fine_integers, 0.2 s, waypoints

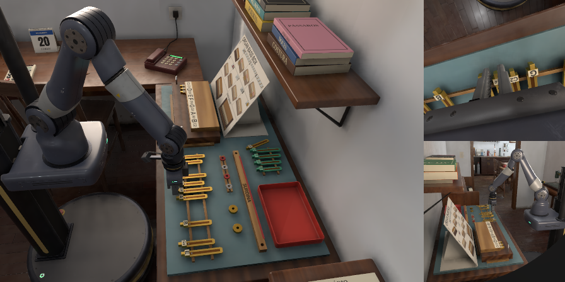R 432 -178 44, -1 0 -100, -2 100 0, 14. Base. Camera 444 -788 830, 12 72 -68, 99 -13 4
43181,-17762,4355,254,-31308,48,1409,0,0,0

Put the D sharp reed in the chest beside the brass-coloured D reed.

43405,-17758,3759,252,-31334,62,1409,5,16,-1
